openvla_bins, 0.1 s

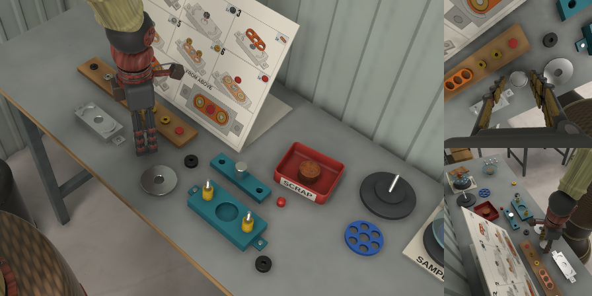R -170 -28 1089, -4 63 77, 32 74 -59, 60. Camera 867, 4 -63 -77

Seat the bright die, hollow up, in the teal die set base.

128 129 129 128 128 128 115
